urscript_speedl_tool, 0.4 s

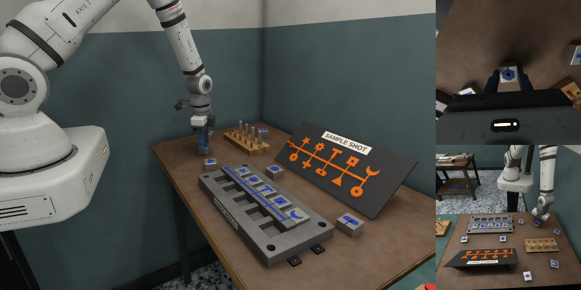R -68 367 854, 0 100 0, 24 -1 97, 40. Base. Camera 400, -2 40 92, 100 4 0

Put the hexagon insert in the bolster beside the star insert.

speedl(in_tool([-0.046, -0.083, -0.123, 0.01, -0.01, 0.91]), a=5)
rq_move(253)
set_base([0.000, 0.000, 0.000])
